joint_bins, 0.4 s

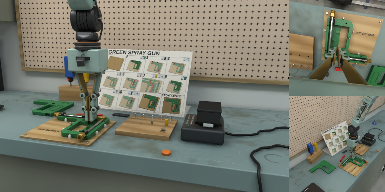R joints -3 47 108 0 25 3, 776 35 49, 0 0 -100, 0 100 0, 4. Torso joints 164. Camera -65 -394 349, 94 25 -24, 26 -97 1

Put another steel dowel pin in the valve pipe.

128 126 129 128 128 129 28 128
